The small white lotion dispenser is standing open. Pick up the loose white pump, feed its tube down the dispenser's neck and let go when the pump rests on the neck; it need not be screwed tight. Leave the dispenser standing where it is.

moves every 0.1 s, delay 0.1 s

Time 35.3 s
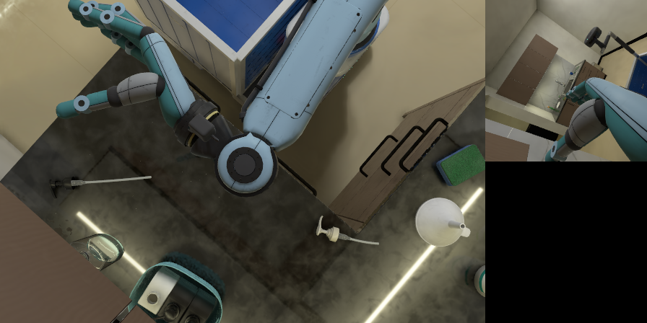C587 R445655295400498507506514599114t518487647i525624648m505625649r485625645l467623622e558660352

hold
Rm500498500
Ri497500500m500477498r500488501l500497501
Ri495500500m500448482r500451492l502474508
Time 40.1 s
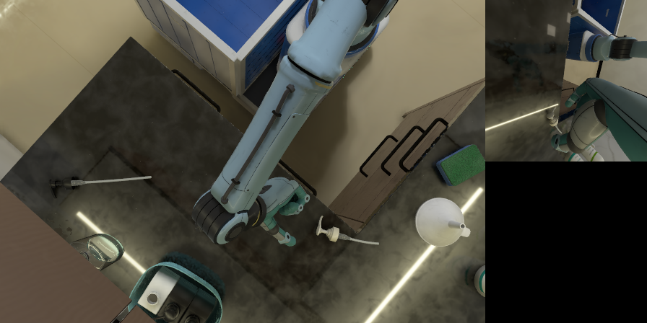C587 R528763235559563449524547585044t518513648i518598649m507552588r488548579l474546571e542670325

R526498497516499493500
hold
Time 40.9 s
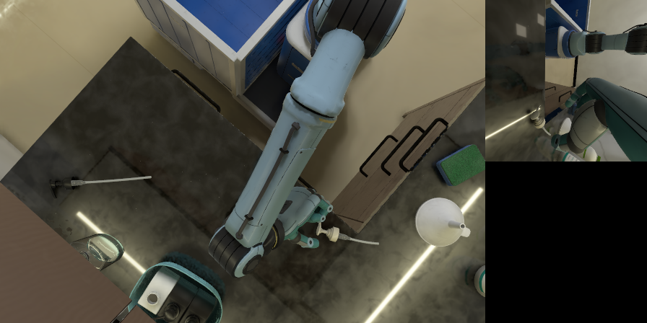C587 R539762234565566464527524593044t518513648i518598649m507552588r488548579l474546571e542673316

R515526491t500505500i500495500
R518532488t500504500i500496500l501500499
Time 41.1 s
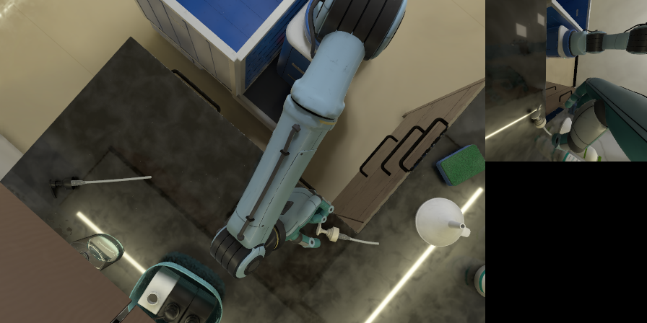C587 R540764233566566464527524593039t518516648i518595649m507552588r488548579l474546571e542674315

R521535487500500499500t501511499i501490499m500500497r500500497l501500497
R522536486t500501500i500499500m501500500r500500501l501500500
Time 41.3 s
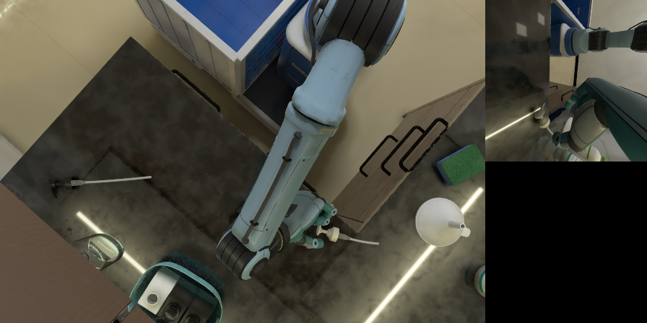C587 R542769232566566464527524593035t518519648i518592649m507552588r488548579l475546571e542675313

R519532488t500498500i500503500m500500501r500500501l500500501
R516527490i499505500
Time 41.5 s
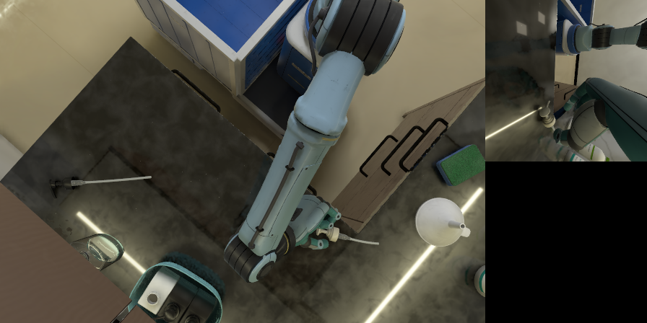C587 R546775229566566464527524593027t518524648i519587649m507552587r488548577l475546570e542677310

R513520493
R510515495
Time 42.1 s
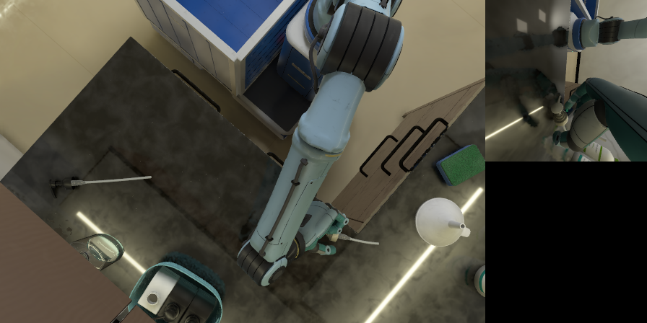C587 R551784226566566464527524593034t518520648i518592649m507552588r488548579l475546571e543680305

R500503500t500503500i500499500
R500505500500500501500t500506500i500495500
R500505500t500506500
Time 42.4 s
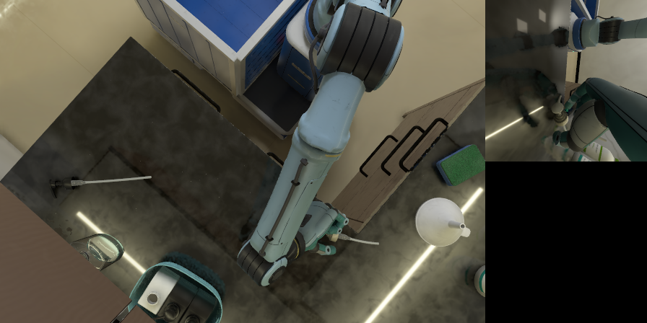C587 R551784226566566464527524593034t518520648i518592649m507552588r488548579l475546571e543680305

Rt500505500i500496500
Rt500504500i500496500
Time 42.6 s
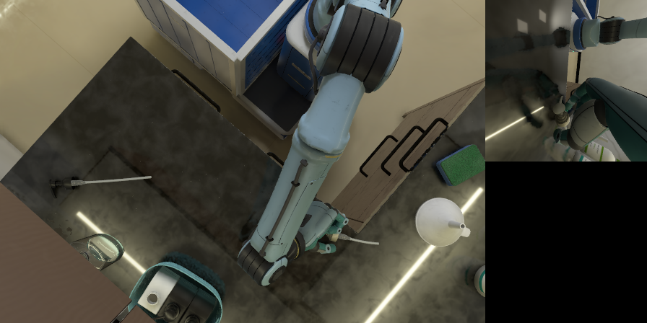C587 R551785226566566464527524593027t518525648i518589649m507552588r488548579l475546571e543680305

Rt500504500i500496500
R500500500t500504500i500496500
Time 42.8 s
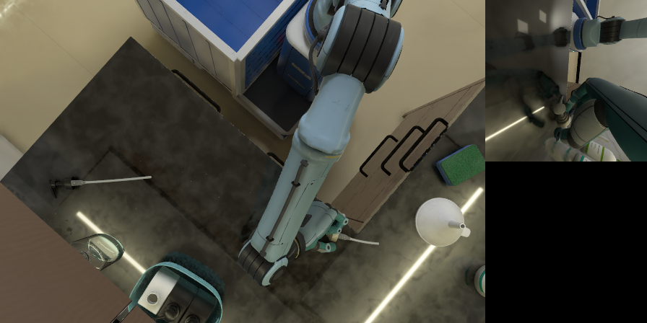C587 R551785226566566464527524593024t518527648i518587649m507552588r488548579l475546571e543680305

Rt500504500i500496500
Rt500504500i500496500
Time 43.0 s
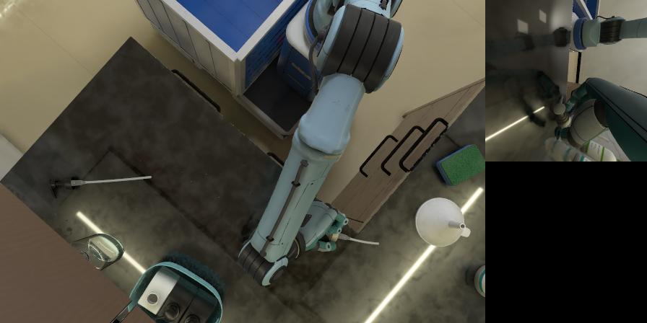C587 R551785226566566464527524593021t518529648i518585649m507552588r488548579l475546571e543680305

Rt500504500i500496500
Rt499505500i499496500
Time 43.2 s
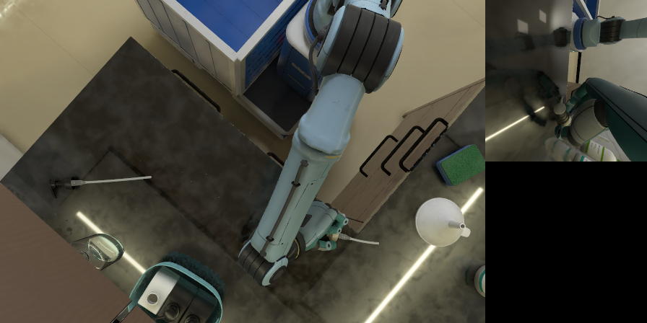C587 R551785226566566464527524593017t518532648i518582649m507552588r488548579l475546571e543680305

Rt499505500i499496500
Rt500503499i500496499
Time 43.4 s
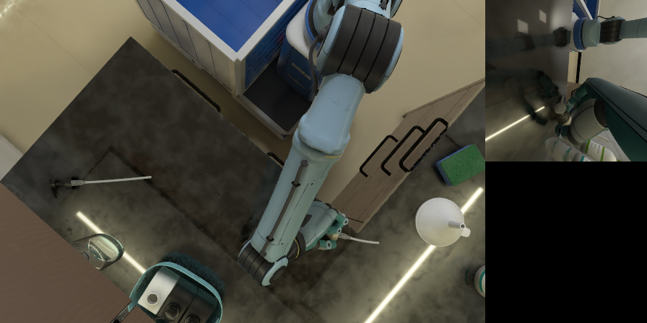C587 R551785226566566464527524593015t518534648i518581649m507552588r488548579l475546571e543680305

Rt501509497i502490497m500500497r500500497l500501497
Rt502514495i503485495m500500496r500500496l501500497
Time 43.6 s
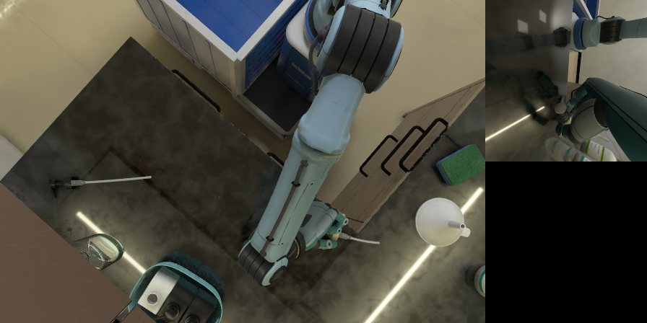C587 R551785226566566464527524593014t518534649i517581649m507552588r488548579l475546571e543680305

Rt502515495i502485496m500500496l501501497
R499494500t501516496m500500496r500500497l501501497
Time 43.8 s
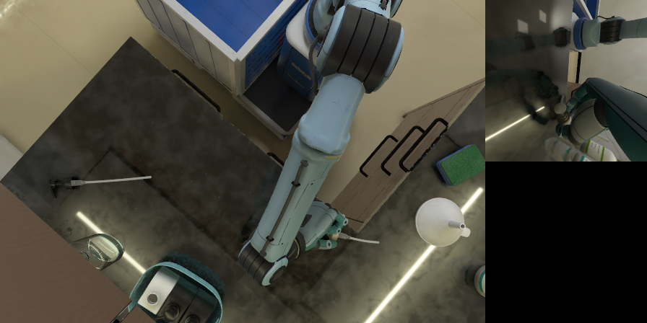C587 R551785226566566464527524593013t518535648i519579649m507552586r488548576l475547569e543680305

R498483499m500500496r500500497l501501497
R494468498497499502500t501515496m500500496r500500497l500500497
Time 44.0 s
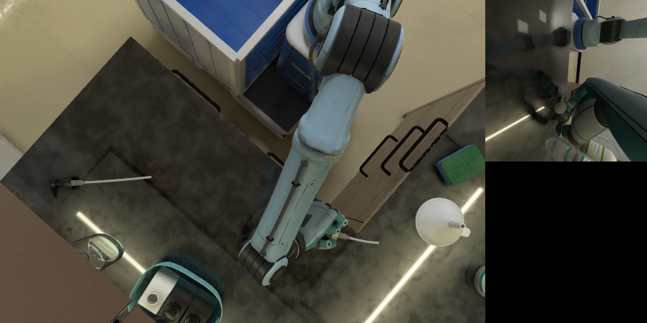C587 R551785226566566464527524593012t518535647i518579649m507552583r488548574l475548567e543680305

R488454497493498505500m500500496r500501497l500500497
R479444495486495510500m500500496r500501497
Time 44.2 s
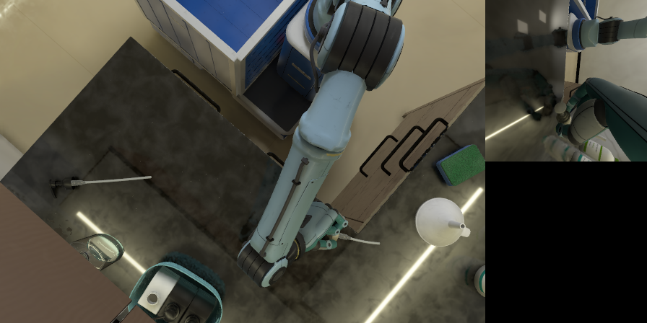C587 R551781226565566464527525593012t518535648i518580649m507552580r488548572l475548565e543679306

R470438493480492515500m500500497r500501497l500501497
R462437490475489519500m500501497r500501497
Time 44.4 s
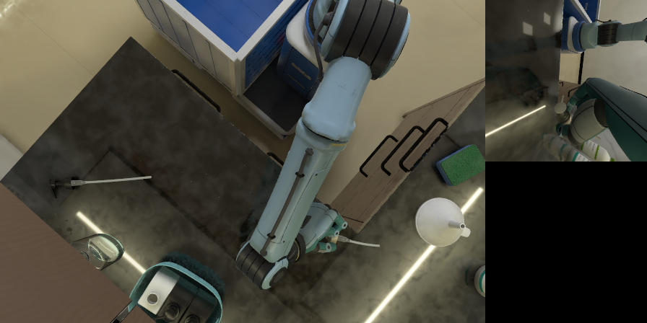C587 R548773225563567461524531592012t518535648i518580649m508552578r489548570l475548563e544676311

R456441488473487522500
R451445487473486524500m500502499r499501498l500501499
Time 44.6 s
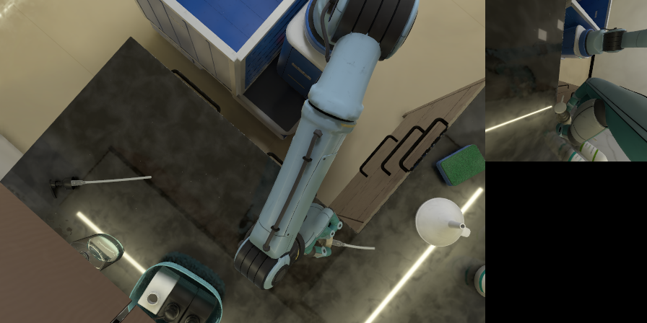C587 R542763224559567456515544588012t518535648i518580649m508552576r489549568l474549562e546672317

R449451486474485525500
R447455485475484526500
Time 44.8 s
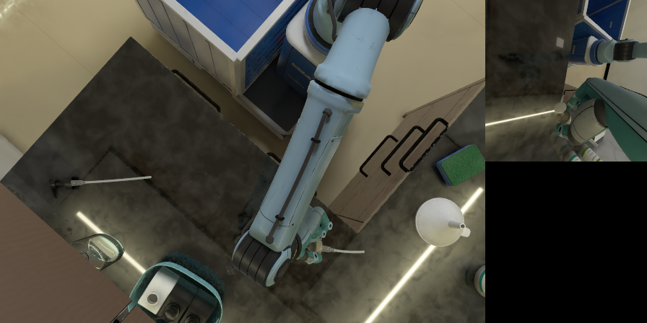C587 R535754221555567450503558581013t518535648i518580649m508553575r488549567l474549561e548669323

R446458484476483527500r500502499
R444462484478482528500
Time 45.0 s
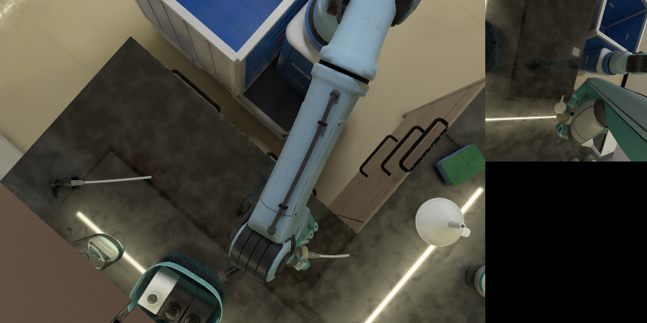C587 R526747219550567446487568572013t518535648i518580649m508554575r488550567l474550561e549667327

R443465484479482529500
R443468483481482530500
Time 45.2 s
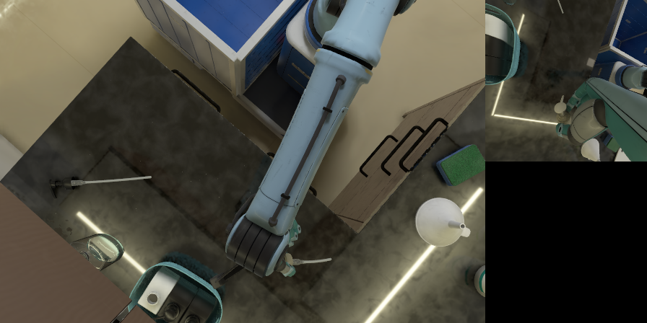C587 R517741216546567442470573561013t518535648i518580649m508554575r488551566l474550561e550666331

R443472483482482531500
R441474482484482531500
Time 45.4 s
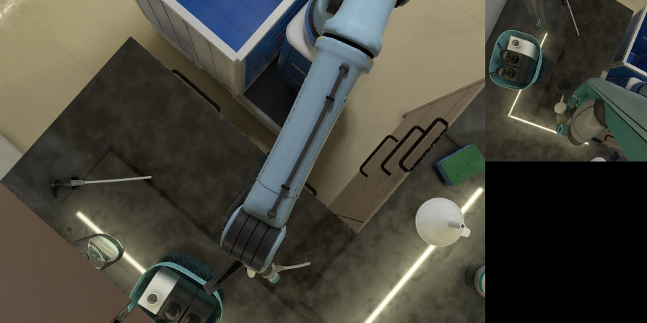C587 R508735214542568439453573550013t518535648i518580649m508554575r488551566l474550561e550665333

R441476482485482532500
R440480481487482533500
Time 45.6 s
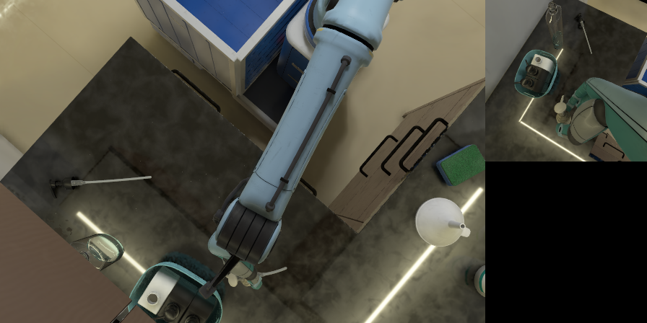C587 R499731211537569437437568537013t518535648i518580649m508554575r488551566l474550561e550665335

R439483481488482534500
R438488481489482534500
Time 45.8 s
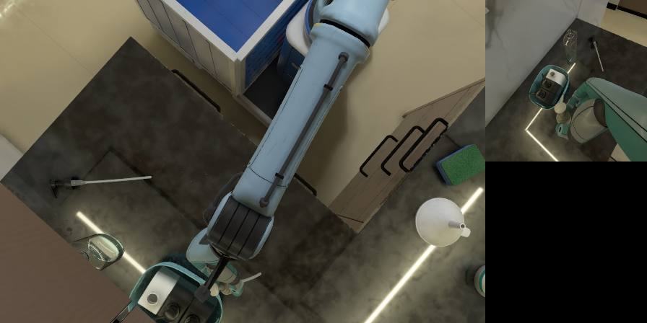C587 R489727208531570436423558526013t518535648i518580649m508554575r488551566l474550561e550665335

R437492481490483534500
R439497481492484533500
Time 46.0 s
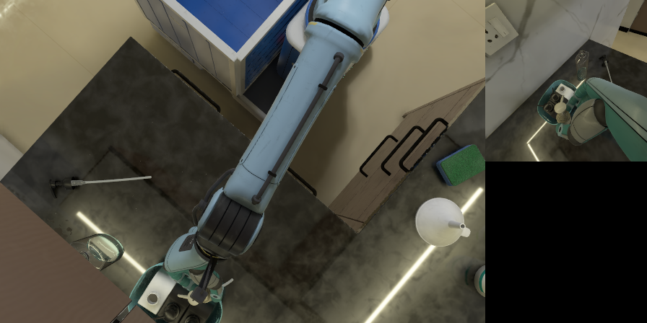C587 R479725205525571435411544514013t518535648i518580649m508554575r488551566l474550561e548665335

R444502482493486531500
R452507485495489526500
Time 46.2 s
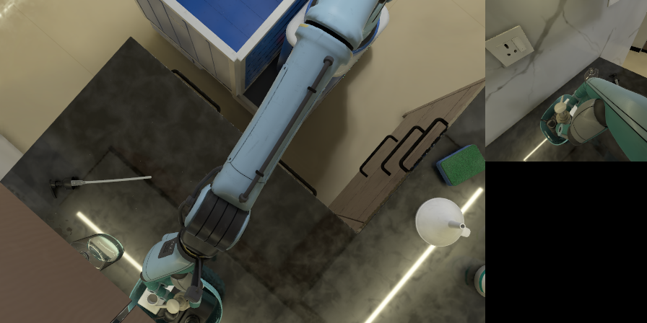C587 R469724202519572433404528503013t518535648i518580649m508554575r488551566l474550561e546666334

R462509488496492521500
R473508492497495515500
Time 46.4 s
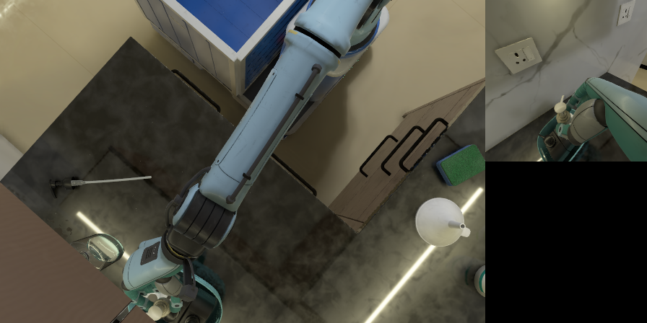C587 R461724199513573433401513495013t518535648i518580649m508554575r488551566l474550561e544667332

R485507495
R493505498499499504500
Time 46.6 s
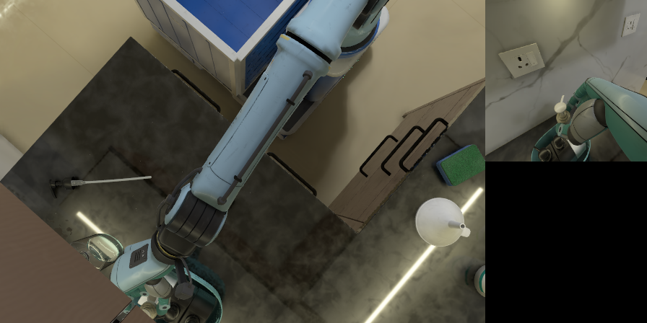C587 R455725198508573432400503492013t518535648i518580649m508554575r488551566l474550561e542668331

hold
hold
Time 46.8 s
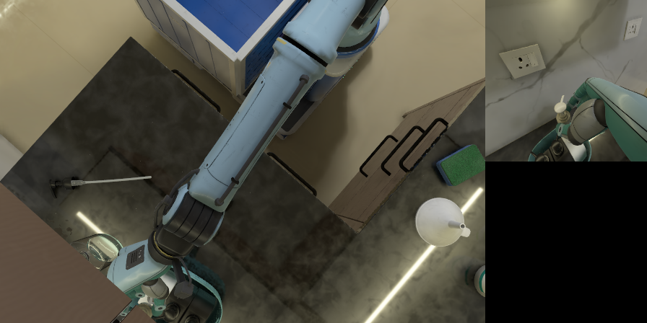C587 R454726197506573432400500491013t518535648i518580649m508554575r488551566l474550561e542668330

hold
R500504498
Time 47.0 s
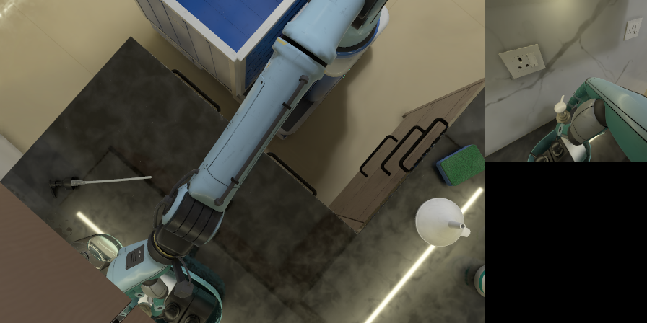C587 R453726197506573432400500491013t518535648i518580649m508554575r488551566l474550561e542668330

R500509496
R500513495
